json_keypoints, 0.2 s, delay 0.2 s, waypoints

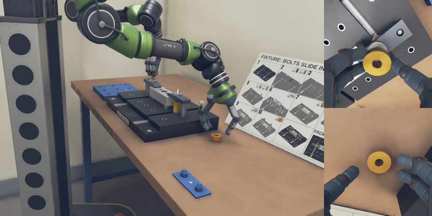R 494 -142 46, 0 -1 -100, -82 58 0, 52, tips 0 -35 145, 12 33 146, -12 34 147. L 286 170 160, -1 0 -100, 35 94 0, 29, tips 0 23 145, 12 -22 146, -12 -22 147. Base. Camera 250 -1009 413, 6 94 -33, 100 -5 5
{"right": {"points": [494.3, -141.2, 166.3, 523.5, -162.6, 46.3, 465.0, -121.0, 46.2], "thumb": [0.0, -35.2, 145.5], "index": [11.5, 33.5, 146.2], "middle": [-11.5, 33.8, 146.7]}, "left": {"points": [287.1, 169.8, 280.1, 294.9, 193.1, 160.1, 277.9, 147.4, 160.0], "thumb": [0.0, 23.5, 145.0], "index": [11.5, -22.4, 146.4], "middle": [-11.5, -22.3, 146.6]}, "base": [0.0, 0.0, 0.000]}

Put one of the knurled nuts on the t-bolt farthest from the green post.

{"right": {"points": [494.5, -140.8, 166.9, 524.4, -162.1, 47.0, 465.4, -120.3, 46.7], "thumb": [0.0, -35.0, 145.5], "index": [11.5, 33.8, 146.2], "middle": [-11.5, 34.0, 146.7]}, "left": {"points": [286.4, 171.2, 268.0, 290.4, 186.5, 147.9, 278.4, 154.2, 148.3], "thumb": [0.0, 13.9, 142.4], "index": [11.5, -15.4, 144.6], "middle": [-11.5, -14.1, 144.1]}, "base": [0.3, -0.1, -0.001]}
